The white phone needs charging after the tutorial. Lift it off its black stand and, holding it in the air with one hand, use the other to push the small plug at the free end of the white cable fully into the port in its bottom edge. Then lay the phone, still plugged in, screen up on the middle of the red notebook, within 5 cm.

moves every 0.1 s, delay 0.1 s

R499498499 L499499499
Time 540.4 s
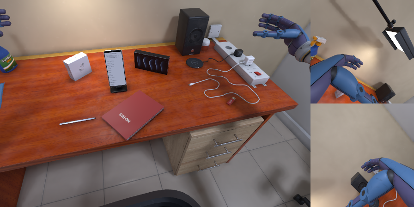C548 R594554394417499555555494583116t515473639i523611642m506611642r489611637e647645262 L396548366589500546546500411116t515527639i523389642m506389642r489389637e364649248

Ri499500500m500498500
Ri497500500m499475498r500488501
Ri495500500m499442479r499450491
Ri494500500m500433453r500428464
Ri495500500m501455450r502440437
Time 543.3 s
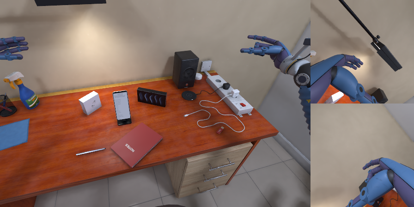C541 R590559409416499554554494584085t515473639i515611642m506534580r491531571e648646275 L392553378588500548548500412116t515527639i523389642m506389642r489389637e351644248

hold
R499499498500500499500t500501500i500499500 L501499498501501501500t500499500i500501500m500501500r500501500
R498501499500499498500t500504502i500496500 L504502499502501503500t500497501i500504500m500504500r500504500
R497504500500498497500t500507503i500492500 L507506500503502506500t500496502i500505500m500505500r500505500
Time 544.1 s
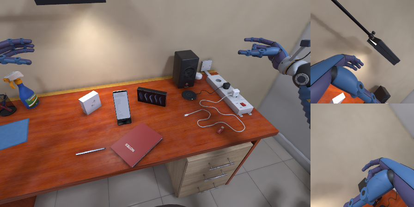C542 R588563409414504551550491586066t515485642i515598642m506534580r491531571e652642272 L398559379590509543541515410109t515520641i523397642m506396642r490396637e352644247

R492516502499495492500t500510500i500490500 L519518502510506516500i500502500m500502500
R491519503499494491500t500509500i500490500 L519518502510506516500
R489521503499494491500t500506500i500489500 L520518502510506515500
R488522503499493491500t500506498i500489500 L520518501509506515500
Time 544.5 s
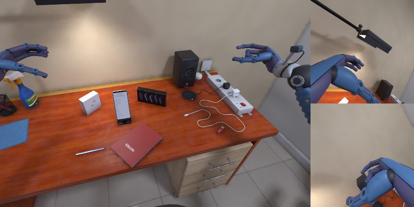C542 R584572410411515543542486590051t515494645i515584642m506534580r491531571e659634270 L406568380589525537528536411106t515520641i523399642m506399642r490398637e352645248

R488522503499493490500t500507499i500489500 L519519501509506516500t500499500
R488521503499493490500t500506501i500489500 L519519501510506516500
R488521503499493490500t500507501i500489500 L520518502510506515500t500499500
R488521504499493490500t500510501i500490500 L520518502509506515500
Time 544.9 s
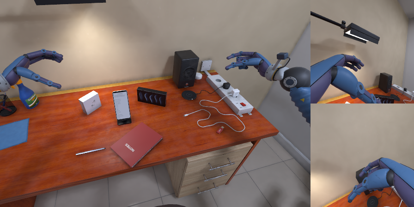C542 R580582411410527535532483593037t515501643i515572642m506535580r491531571e664627270 L413576381586538535512551415105t515518642i523399642m506398642r490398637e353645249

R489522504499494490500t499511501i500495500 L520518501509506516500
R488522503499494490500t499512501i500495500 L520519501510506516500
R488521503499493490500t499512501 L520518501510506516500
R488522503499493490500t499501500i500498499 L520518501510506516500
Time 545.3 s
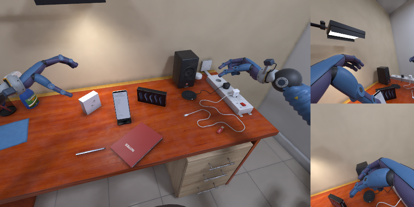C542 R575593413412540526520481596022t516512644i515562642m506536580r491531571e669619274 L422586382578553534491562422105t515518641i523399642m506399642r490398637e354646251

R488522503499493490500t499503500i500495498m500498498r500500498 L521519501509506516500
R487522503499493490500t499500500i500499500m500498501r500500499 L521519501509506515500e507502508
R487521504499493490500t499504500 L521518501510506515500e507502508
R487522504500494490500t499504500r500500501 L521519500510506515500e505501508
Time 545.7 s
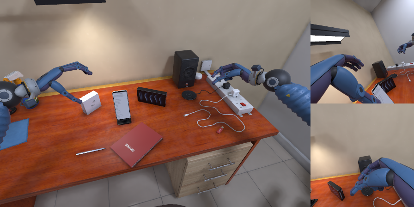C542 R569605414417554515505481598017t516515645i515559642m506535580r491531570e672609281 L432597383566566536467568435105t515518641i523399642m506399642r490398637e357646255

R488522503500494490500 L520520500509506516500e503500508
R488522503499493490500t499504500 L521519500509506516500
R487521503499493490500t499504500 L521518501510506516500
R487522503499493490500t499504500 L521520500510506515500
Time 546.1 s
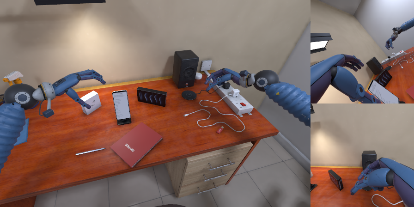C542 R565616416425566506493482598015t516518645i515560642m506535580r491531570e671606288 L440606384553575541446566448105t515518641i523399642m506399642r490398637e358646258

R487522503499493490500t499504500 L521520500509506515500
R488522503499494491500t499504500 L521520500509506516500
R488522503500494491500t499501500i500498499m500499500 L521519500510506516500
R489522502500494490500t499503500i500496499m501499497r500501497 L521520500510506516500
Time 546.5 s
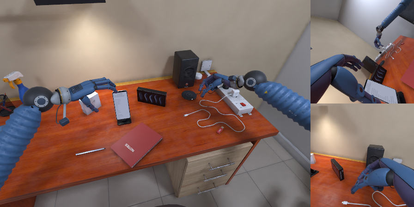C542 R560628417434575498481485597012t516520645i515560642m506535580r491531570e668608296 L449616386538579547427557463105t515518641i523399642m506398642r490398637e359645261

R490522502499494490500t499502499i500501500m500499500r499500500 L521520500510506515500
R491521502499494491500t499501500i500499500r500500501 L519520501509506515500
R492521502499494491500t499504500i500498499m500499498r500500499 L516521502509506516500
R494519501499494492500t498500500i499501500m500499501r500500501 L512522503510506516500
